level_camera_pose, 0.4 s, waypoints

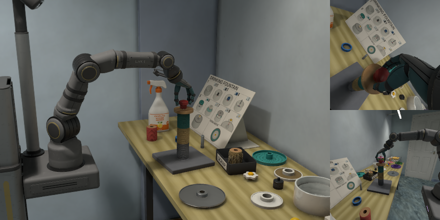R 77 448 1632, -1 100 -2, 83 2 55, 47, tips 13 9 105, 18 69 106, 3 68 106. Base. Camera 722, 0 28 96, 100 0 0
R519612658499600498583502555047t500500500i500500500m500500500 B500500500

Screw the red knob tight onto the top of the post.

R520611658501600500503500600047t500500499
